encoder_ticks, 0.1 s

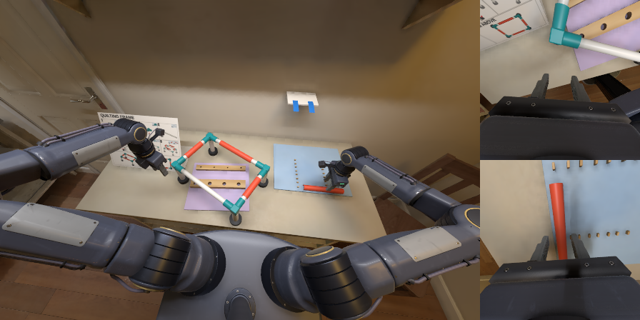R joints 65 61 65 96 -80 73 -64, 456 -379 75, 0 0 -100, 100 -1 0, 44. L joints 82 27 75 111 -51 67 -9, 363 380 212, 0 0 -100, -38 -92 0, 44. Torso joints 576. Base. Camera 45 8 780, 58 7 -81, 11 -99 0
2784,2738,2788,3143,1136,2875,1318,44,2982,2360,2899,3314,1465,2814,1947,44,576,0,0,2048

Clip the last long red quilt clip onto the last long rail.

2784,2742,2784,3143,1132,2871,1320,44,2982,2360,2899,3314,1466,2815,1947,44,575,0,0,2048
